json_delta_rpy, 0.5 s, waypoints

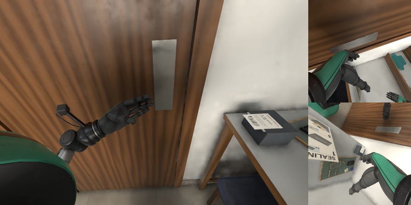R 338 -437 1259, 64 -38 -67, 10 91 -41, 96, tips 15 -12 123, 21 106 124, 4 106 125, -13 107 122, -28 104 102. L 346 220 1103, 21 -91 36, -98 -19 8, 96, tips 15 12 123, 21 -106 124, 4 -106 125, -13 -107 122, -28 -104 102. Base. Head 28 34. Camera 117 42 1347, 68 39 -62, 47 -88 -4

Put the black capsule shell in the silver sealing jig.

{"right": {"position": {"x": -0.1, "y": 0.0, "z": 0.0}, "thumb": {"thumb_x": -0.1, "thumb_y": 0.1, "thumb_z": 0.0}, "middle": {"middle_x": -0.1, "middle_y": -0.1, "middle_z": 0.0}, "ring": {"ring_x": -0.1, "ring_y": -0.1, "ring_z": 0.0}}, "left": {"position": {"x": 0.0, "y": 0.0, "z": 0.3}}, "base": {"forward": 15.4, "left": -18.0, "turn_left": 10.0}}
